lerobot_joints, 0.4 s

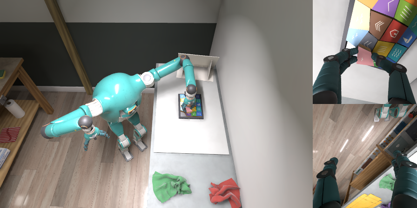R joints 155 106 -88 118 126 -115 -39, 333 -341 260, 0 0 -100, 0 100 0, 126, tips 0 -75 146, 12 74 147, -12 74 147. L joints 97 105 -64 118 -75 88 106, 420 376 74, 0 0 -100, 38 92 0, 29, tips 0 23 145, 12 -22 146, -12 -24 146. Torso joints 389. Base. Camera 1027 -385 1412, -48 36 -80, 62 79 -2
{"right_j1.pos": 155.4, "right_j2.pos": 105.9, "right_j3.pos": -88.1, "right_j4.pos": 117.8, "right_j5.pos": 126.4, "right_j6.pos": -115.0, "right_j7.pos": -39.3, "right_grip.pos": 100, "right_thumb_x.pos": 0.0, "right_thumb_y.pos": -74.9, "right_thumb_z.pos": 145.6, "right_index_x.pos": 11.5, "right_index_y.pos": 73.7, "right_index_z.pos": 146.7, "right_middle_x.pos": -11.5, "right_middle_y.pos": 73.6, "right_middle_z.pos": 146.7, "left_j1.pos": 96.8, "left_j2.pos": 104.9, "left_j3.pos": -63.9, "left_j4.pos": 117.8, "left_j5.pos": -74.5, "left_j6.pos": 87.8, "left_j7.pos": 105.6, "left_grip.pos": 23, "left_thumb_x.pos": 0.0, "left_thumb_y.pos": 23.3, "left_thumb_z.pos": 144.6, "left_index_x.pos": 11.5, "left_index_y.pos": -22.1, "left_index_z.pos": 145.9, "left_middle_x.pos": -11.5, "left_middle_y.pos": -24.5, "left_middle_z.pos": 146.3, "t1.pos": 389.4, "forward.pos": 0.0, "left.pos": 0.0, "turn_left.pos": 0.0}

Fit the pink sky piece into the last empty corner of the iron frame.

{"right_j1.pos": 155.6, "right_j2.pos": 105.9, "right_j3.pos": -88.0, "right_j4.pos": 117.7, "right_j5.pos": 126.5, "right_j6.pos": -115.1, "right_j7.pos": -39.2, "right_grip.pos": 100, "right_thumb_x.pos": 0.0, "right_thumb_y.pos": -74.9, "right_thumb_z.pos": 145.6, "right_index_x.pos": 11.5, "right_index_y.pos": 73.6, "right_index_z.pos": 146.8, "right_middle_x.pos": -11.5, "right_middle_y.pos": 73.6, "right_middle_z.pos": 146.8, "left_j1.pos": 96.7, "left_j2.pos": 101.5, "left_j3.pos": -61.1, "left_j4.pos": 123.1, "left_j5.pos": -74.6, "left_j6.pos": 88.4, "left_j7.pos": 102.4, "left_grip.pos": 12, "left_thumb_x.pos": 0.0, "left_thumb_y.pos": 5.9, "left_thumb_z.pos": 137.9, "left_index_x.pos": 11.5, "left_index_y.pos": -8.7, "left_index_z.pos": 142.0, "left_middle_x.pos": -11.5, "left_middle_y.pos": -7.9, "left_middle_z.pos": 141.3, "t1.pos": 388.6, "forward.pos": 0.2, "left.pos": -0.2, "turn_left.pos": 0.0}
